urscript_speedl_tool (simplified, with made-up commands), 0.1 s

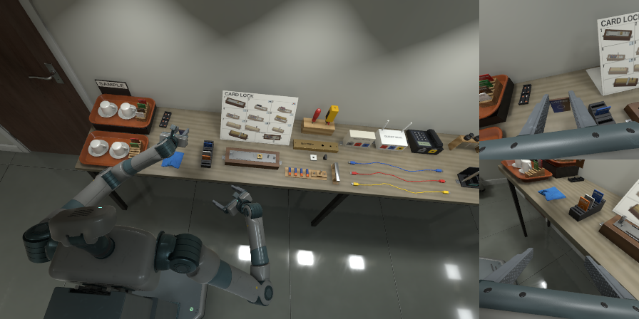R 2 1381 556, -50 66 56, 74 0 67, 118. L -231 1237 862, 14 57 81, 99 0 -17, 45. Base. Camera 1427, 5 87 49, 100 -6 0

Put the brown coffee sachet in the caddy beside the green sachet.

right: speedl(in_tool([0.000, 0.000, 0.000, 0.00, 0.00, 0.00]), a=5)
right: rq_move(19)
left: speedl(in_tool([-0.008, -0.224, -0.090, 0.00, 0.00, 0.00]), a=5)
left: rq_move(169)
set_base([0.000, 0.000, 0.00])
